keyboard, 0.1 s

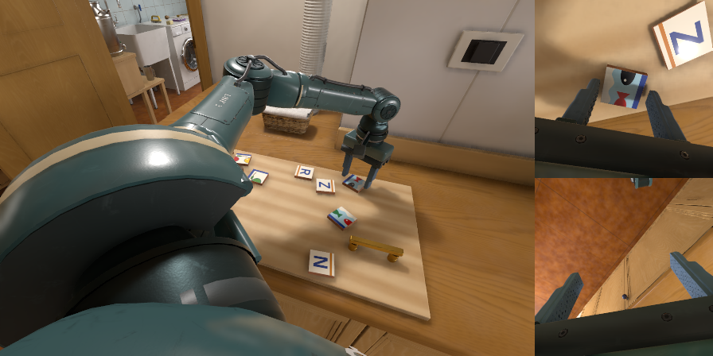R 371 146 -200, 0 100 0, -50 0 86, 110. L 247 428 491, -1 100 -1, -67 0 74, 59. Base. Head 60 41. Camera 1369, 0 66 75, 100 0 0

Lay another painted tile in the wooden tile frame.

L> f2
